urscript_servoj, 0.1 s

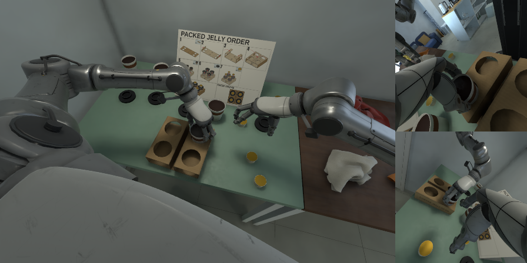R joints 56 44 -62 124 75 -53 -7, 498 28 182, 0 14 -99, -2 99 14, 104, tips 9 -10 133, 26 107 136, 7 112 136, -11 44 71. L joints 35 65 -51 126 93 -62 -51, 448 206 88, 1 0 -100, 26 96 0, 67, tips 12 -9 134, 26 -92 136, 7 -93 136, -11 -47 60. Torso joints 782. Base. Head 28 57. Camera 118 34 667, 48 26 -84, 47 -88 0
servoj([0.9806, 0.7600, -1.0880, 2.1576, 1.3098, -0.9170, -0.1183]) # right
rq_move(0) # right
set_thumb([0.009, -0.010, 0.133]) # right
set_index([0.026, 0.107, 0.136]) # right
set_middle([0.007, 0.112, 0.136]) # right
set_ring([-0.011, 0.044, 0.071]) # right
servoj([0.6113, 1.1346, -0.8910, 2.1919, 1.6305, -1.0783, -0.8816]) # left
rq_move(89) # left
set_thumb([0.012, -0.009, 0.134]) # left
set_index([0.026, -0.092, 0.136]) # left
set_middle([0.007, -0.093, 0.136]) # left
set_ring([-0.011, -0.047, 0.060]) # left
set_torso([0.782])
set_base([0.000, 0.000, 0.0000])
set_head([0.4936, 0.9953])

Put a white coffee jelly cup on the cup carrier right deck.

servoj([0.9780, 0.7296, -1.0962, 2.1370, 1.2579, -0.9183, -0.0686]) # right
set_index([0.026, 0.112, 0.134]) # right
servoj([0.6029, 1.1272, -0.8976, 2.1811, 1.6186, -1.0723, -0.8915]) # left
rq_move(125) # left
set_thumb([0.012, -0.021, 0.134]) # left
set_index([0.026, -0.087, 0.136]) # left
set_middle([0.007, -0.086, 0.135]) # left
set_ring([-0.011, -0.046, 0.061]) # left
set_base([0.000, 0.000, 0.0002])
